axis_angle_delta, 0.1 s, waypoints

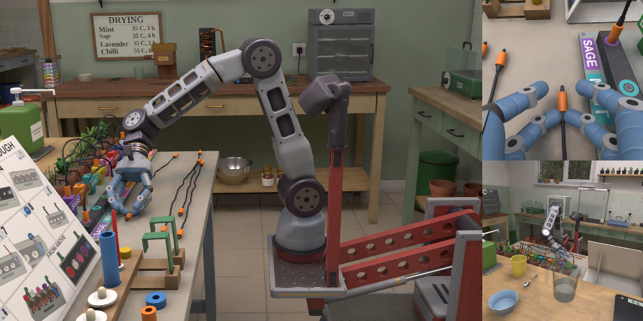R 752 275 826, 0 77 -64, 100 0 0, 29, tips 18 -23 146, 18 22 147, -18 9 144, -18 -9 144. Base. Camera 437 1382 1295, 3 -95 -30, -100 -2 -2

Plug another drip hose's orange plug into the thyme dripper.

position: 0.0 0.0 1.0; rotation: -0.61 -0.41 0.68 0.7; gripper: 2.9; thumb: 0.0 0.0 0.0; index: 0.0 0.0 0.0; middle: 0.0 -1.4 -0.7; ring: 0.0 1.4 -0.7
base: 0.0 -0.1 0.0
